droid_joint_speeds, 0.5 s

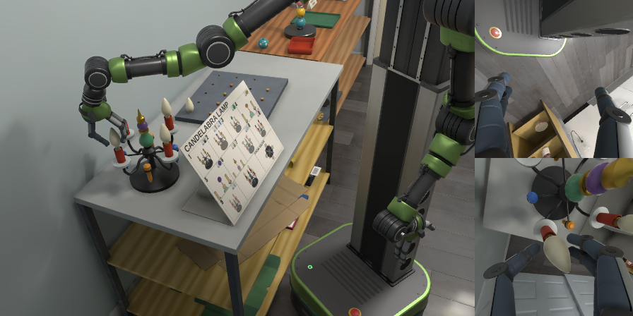R joints 19 53 40 -5 -69 -167, 725 -440 1017, -22 13 -97, -83 49 25, 41, tips 0 -30 145, 12 28 146, -12 28 146. L joints 1 -26 71 -1 -109 -1, 20 222 665, -39 0 -92, -92 0 39, 126, tips 0 75 145, 12 -74 147, -12 -74 147. Torso joints 721. Base. Camera 943 753 1810, -38 -69 -62, -84 53 -7

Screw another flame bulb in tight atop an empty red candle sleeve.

[0.00, 0.05, -0.09, -0.31, -0.11, 0.82, 0.77, 0.000, 0.010, 0.000, 0.000, -0.014, 0.000, 0.000, -0.015, 0.000, 0.00, 0.00, 0.00, 0.00, 0.00, 0.00, 0.00, 0.000, 0.000, 0.000, 0.000, 0.000, 0.000, 0.000, 0.000, 0.000, 0.000, 0.000, 0.000, 0.000]
